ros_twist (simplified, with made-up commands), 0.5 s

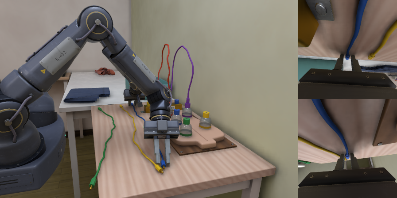R 488 -287 16, -16 -69 -71, 97 -23 0, 19. L 517 313 16, 2 71 -71, -100 2 0, 23. Base. Camera 291 -810 363, 27 93 -27, 96 -27 1

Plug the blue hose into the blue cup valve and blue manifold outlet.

right_twist: {linear: {x: 0.000, y: 0.000, z: 0.001}, angular: {x: 0.00, y: 0.00, z: 0.00}}
right_gripper: {position: 0.000}
left_twist: {linear: {x: 0.000, y: 0.000, z: 0.000}, angular: {x: 0.00, y: 0.00, z: 0.00}}
left_gripper: {position: 0.000}
cmd_vel: {linear: {x: 0.000, y: 0.000}, angular: {z: 0.000}}
